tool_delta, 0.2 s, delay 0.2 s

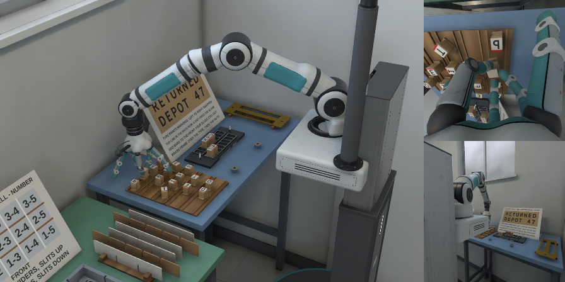R -258 1149 1727, 10 99 -4, -5 4 100, 19, tips 0 -16 147, 97 -32 141, 9 12 146, -12 17 148, -96 -31 141. Base. Camera 1220, 0 51 86, 100 1 0

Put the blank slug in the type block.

R449480475503501529485t500507496i493503503m497499498r505490495l506502503 B500500500
